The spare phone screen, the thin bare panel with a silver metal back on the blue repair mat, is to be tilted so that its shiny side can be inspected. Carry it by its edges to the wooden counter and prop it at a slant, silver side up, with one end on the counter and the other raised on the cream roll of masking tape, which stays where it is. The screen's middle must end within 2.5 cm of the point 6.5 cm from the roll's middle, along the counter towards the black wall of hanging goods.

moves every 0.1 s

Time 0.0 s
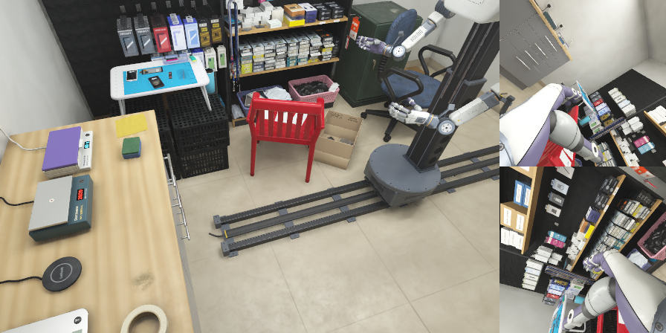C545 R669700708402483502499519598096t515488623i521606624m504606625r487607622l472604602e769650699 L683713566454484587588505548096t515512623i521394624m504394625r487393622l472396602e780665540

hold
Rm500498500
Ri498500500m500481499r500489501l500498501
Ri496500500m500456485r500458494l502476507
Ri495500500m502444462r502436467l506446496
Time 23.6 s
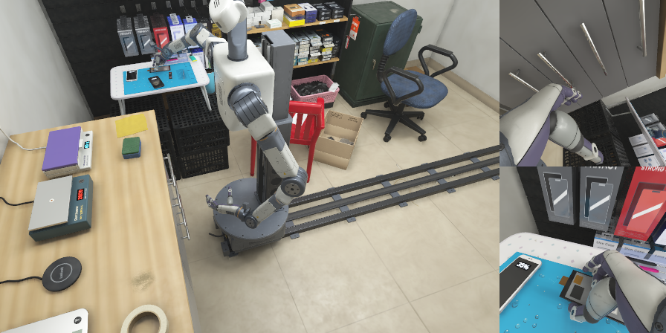C545 R346748719448584483470500595044t515508623i515591626m507544567r490541559l478541554e437671660 L463795493462489592592486536096t515512623i521394624m504394625r487393622l472396602e546730454

R517496505t500495502l500499503
R509499503l500500502
Rr500500502
hold
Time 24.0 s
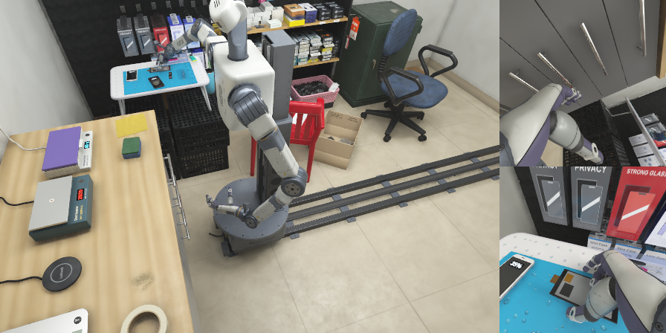C545 R350748720448584483470501595049t515503624i515591625m507544574r490540565l478540558e439666661 L463795493462489592592486536096t515512623i521394624m504394625r487393622l472396602e546730454

Rl501500501
R501500501t500501499i500497497
R504500503499503499500t500504495i500496496
R507500504500505500500t500503500i500497501m500500499r500500499
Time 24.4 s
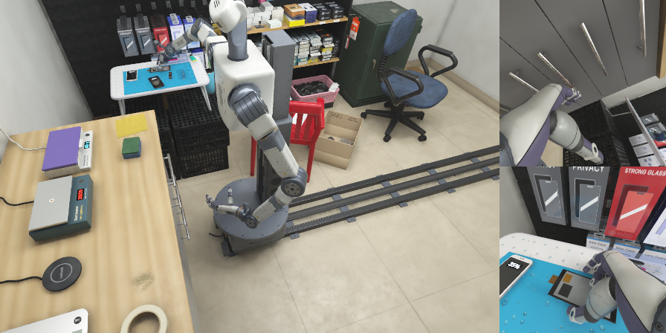C545 R351748721448584484472501596045t515506622i515587622m507544574r490540566l479540559e439666661 L463795493462489592592486536096t515512623i521394624m504394625r487393622l472396602e546730454

R506502503500504500500t500500499i500499498m500500501r499500500
R503505501t500501501i500499500m499500500
R500508501t500501500i500498498m500500499r500500499l500500499
R499510500t500500499i500501498m499500500r501500500l500499501
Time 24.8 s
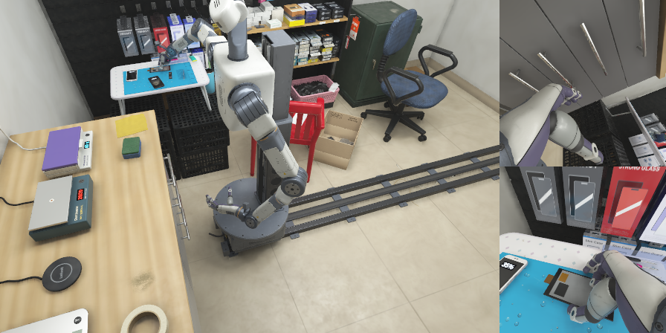C545 R352750722448584485475501597043t515507623i515586622m506544573r490540566l479540559e439666661 L463795493462489592592486536096t515512623i521394624m504394625r487393622l472396602e546730454

R500509500t500501500i500499500m500500501
R500507500m500500499r500500499l500500499
Ri500499500m500500498r499500498
R500505500m500500497r499500497
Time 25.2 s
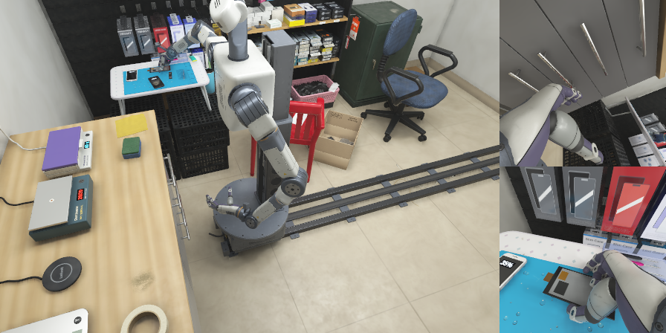C545 R352751722447584485475501597043t517507623i515585621m506544572r490540564l478539558e439669661 L463795493462489592592486536096t515512623i521394624m504394625r487393622l472396602e546730454

Rl500500498
Rm500500498
Rr500501499
Rt498505500i500496500
R500506501498501499500t499511500i501490500m500500498r500501498l501501499
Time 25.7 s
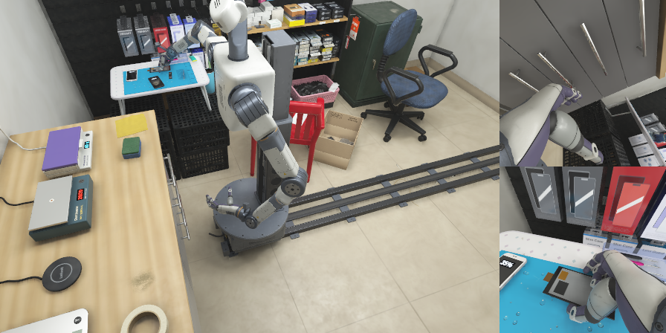C545 R353751722447584485475501597042t517507623i515584621m506544570r490541562l478539556e439669661 L463795493462489592592486536096t515512623i521394624m504394625r487393622l472396602e546730454

R500507501t499516499i501486499m500500497r500500497l501501498
R500508501i501489499r500500497l501501498
Rt499509499m500500497r500501497l500501498
R500508499m501500497r500501497l500501498
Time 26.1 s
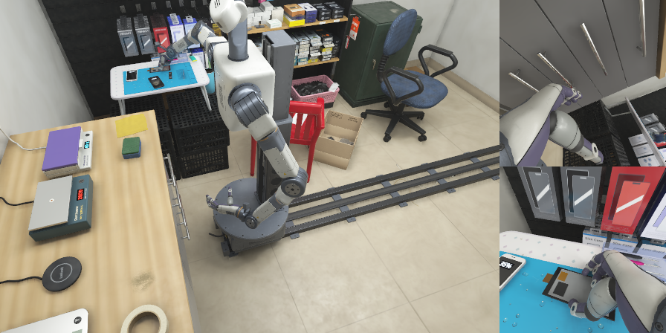C545 R352751722447584484475503597031t518515623i516579621m506544567r490541560l479541554e439670661 L463795493462489592592486536096t515512623i521394624m504394625r487393622l472396602e546730454

Rl500501498
R500507499499499499500m500500497r500501498l500501498
Rm500501498r500501498
hold
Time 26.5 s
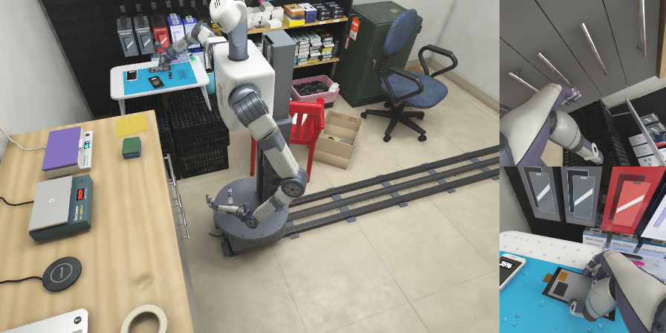C545 R352751722448584484475503597031t518515623i516578621m506544564r490542557l478542552e439670661 L463795493462489592592486536096t515512623i521394624m504394625r487393622l472396602e546730454

hold
hold
R500503499e498498499 L500496501e500496500
R500496499e498491499 L500489501e500489500
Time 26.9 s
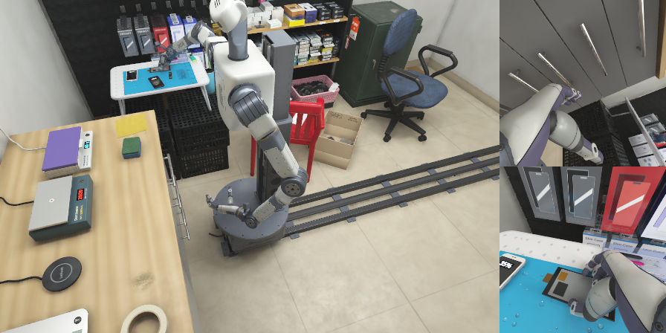C545 R352751722448584484475503597032t518515623i516578621m507545563r490543556l478542551e439670661 L463794493462489592592486536096t515512623i521394624m504394625r487393622l472396602e546730454

R500487499e499483499 L500481501e500481500
R500476500l500500499e500475500 L500475500e501476499
R501469499e501470501 L500471499e503473498
R500470499e501470501 L500472499e503474498
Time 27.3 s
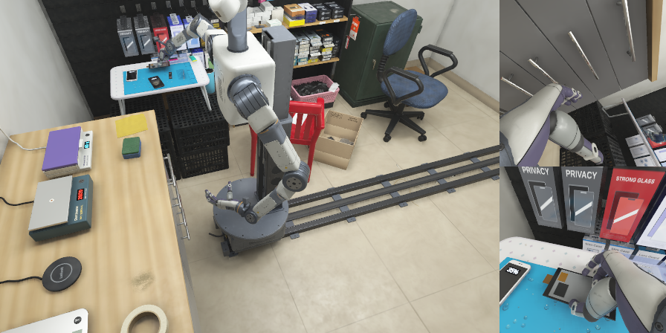C545 R353742722448584483475504597032t516515623i516578621m507545563r490543556l478542551e438661661 L463784493462489592592486536096t515512623i521394624m504394625r487393622l472396602e546721454

R500474500e500474500 L500474500e502476499
R499479500e500478500 L500478500e500478500
R500479500e500479500 L500479500e499478501
R500478500e500477500 L500478500e499477501
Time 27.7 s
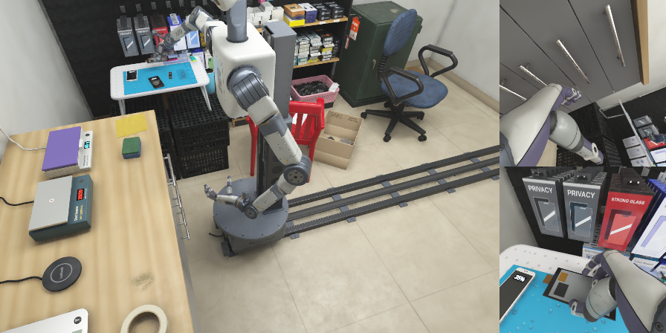C545 R352733722448584483475504597032t516515623i516578621m507545563r490543556l478542551e439652661 L463775493462489592592486536096t515512623i521394624m504394625r487393622l472396602e547712453

R500476500e500476500 L500477500e500477500
R500477500e500477500 L500478500e500478500
R500479500e501478500 L501479500e499478500
R500484500e500484499 L501484500e495480502
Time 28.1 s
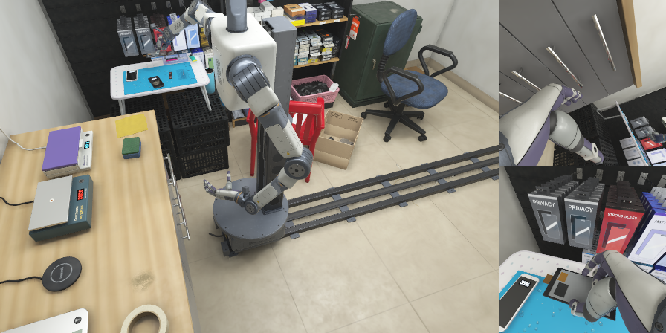C545 R352724722448584483475504597032t516515623i516578621m507545563r490543556l478542551e439643661 L463766493462489592592486536096t515512623i521394624m504394625r487393622l472396602e547703454

R500491500 L500490500e495487503
hold
R500500500
hold
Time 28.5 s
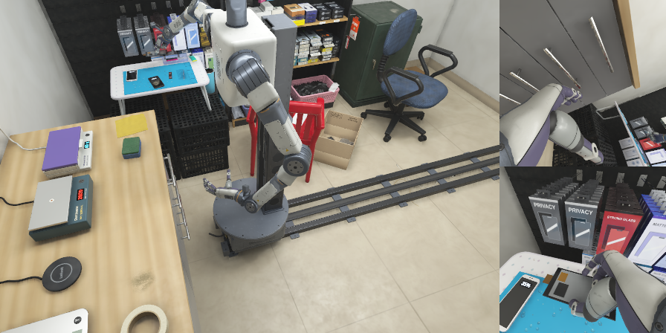C545 R352723722448584483475504597032t516515623i516578621m507545563r490543556l478542551e438641660 L463765493462489592592486536096t515512623i521394624m504394625r487393622l472396602e545700454

hold
Rt501508499
R499498498 L500500500
R499496493500501500500
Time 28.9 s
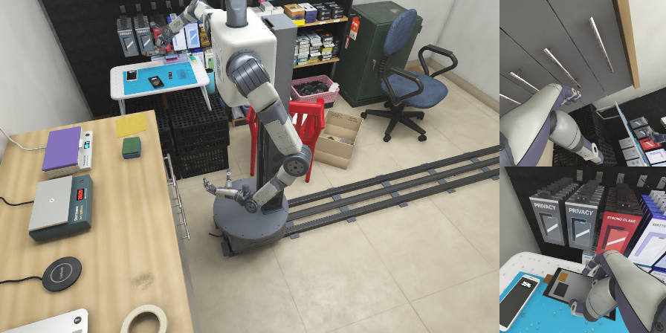C545 R352723721448584483475504597032t516515623i516578621m507545563r490543556l478542551e438640660 L463765493462489592592486536096t515512623i521394624m504394625r487393622l472396602e546700454

R498492487
R499490484500501501500
R498490482
R498490480
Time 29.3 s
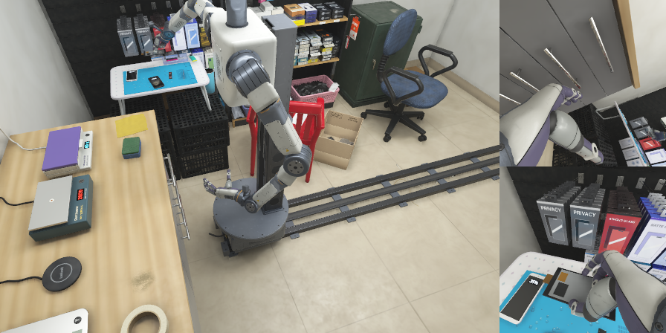C545 R352719715448584484476503597032t516515623i516578621m507545563r490543556l478542551e439633661 L463765493462489592592486536096t515512623i521394624m504394625r487393622l472396602e546700454

R498490479500501500500
R498489480500502501500
R497488478
R496482469500502501500
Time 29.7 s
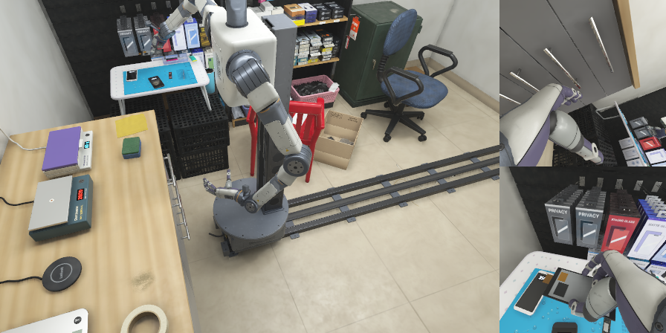C545 R350715707447583485478503597032t516515623i516578621m507545563r490543556l478542551e441626662 L463765493462489592592486536096t515512623i521394624m504394625r487393622l472396602e546700454

R495476457500502501500e513478503
R495472449500502501500e515477502
R494471446499502502500
R494472447499502501500
